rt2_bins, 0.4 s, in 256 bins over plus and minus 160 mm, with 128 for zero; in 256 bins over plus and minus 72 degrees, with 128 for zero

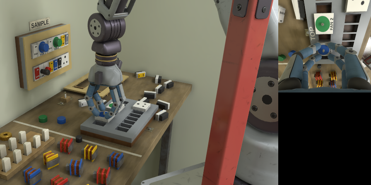R 739 148 836, 1 0 -100, -76 -65 -1, 17, tips 19 -17 146, 18 16 146, -18 17 146, -18 -17 146. Base. Camera -35 469 1265, 80 -45 -40, -47 -88 5

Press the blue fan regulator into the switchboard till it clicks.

0 128 128 116 128 128 128 227 128 131 127 128 125 126 128 125 126 128 132 127 128 128 128
